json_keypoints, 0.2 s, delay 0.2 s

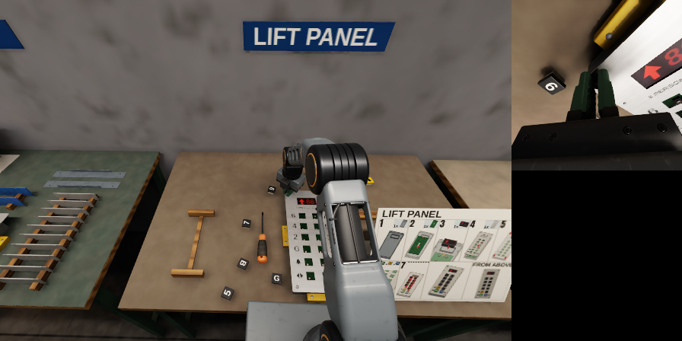R 598 61 52, 1 0 -100, -62 -79 -1, 8. Base. Camera 21 170 758, 70 3 -72, 4 -100 0
{"arm": {"points": [596.3, 61.3, 172.3, 606.2, 72.3, 52.4, 589.0, 50.4, 52.3]}, "base": [0.0, 0.0, 0.000]}

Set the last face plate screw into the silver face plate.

{"arm": {"points": [595.5, 61.4, 171.2, 606.4, 60.7, 51.3, 586.5, 61.7, 51.2]}, "base": [0.1, 0.0, 0.000]}
